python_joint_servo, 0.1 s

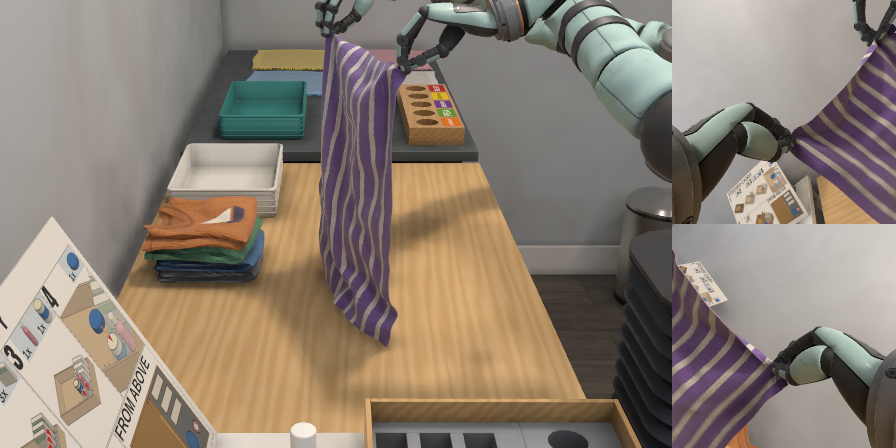R joints 101 54 -54 84 82 -53 42, 679 -65 399, 48 31 -82, 69 45 57, 0, tips 16 39 103, 18 48 105, 4 43 103. L joints 102 64 -53 116 77 -108 107, 581 144 398, 57 3 -82, -82 -5 -57, 0, tips 14 -42 101, 18 -45 105, 5 -42 103. Torso joints 190. Base. Camera 665 1244 662, 0 -92 -40, -100 -1 0
right.servo_j([1.755, 0.949, -0.942, 1.462, 1.439, -0.924, 0.733])
right.gripper.move(0.000)
right.move_thumb(0.016, 0.039, 0.103)
right.move_index(0.018, 0.048, 0.105)
right.move_middle(0.004, 0.043, 0.103)
left.servo_j([1.789, 1.120, -0.930, 2.028, 1.348, -1.889, 1.872])
left.gripper.move(0.000)
left.move_thumb(0.014, -0.042, 0.101)
left.move_index(0.018, -0.045, 0.105)
left.move_middle(0.005, -0.042, 0.103)
torso.move(0.190)
base.move(0.000, 0.000, 0.000)

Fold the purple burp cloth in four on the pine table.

right.servo_j([1.741, 0.984, -0.951, 1.525, 1.462, -0.962, 0.765])
right.move_thumb(0.017, 0.067, 0.085)
right.move_index(0.016, 0.025, 0.093)
right.move_middle(0.004, 0.037, 0.099)
left.servo_j([1.797, 1.116, -0.945, 2.062, 1.413, -1.938, 1.928])
left.move_thumb(0.018, -0.065, 0.087)
left.move_index(0.016, -0.023, 0.093)
left.move_middle(0.004, -0.035, 0.099)
